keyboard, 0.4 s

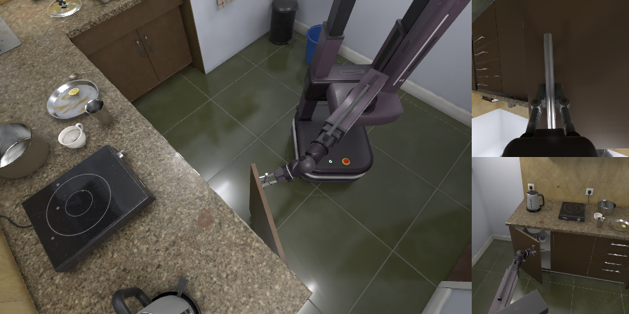R 81 954 361, -86 46 -21, 24 1 -97, 11. Camera 1171, -4 89 46, 100 4 0

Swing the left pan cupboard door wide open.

> d97 f1 w5 e9 x11
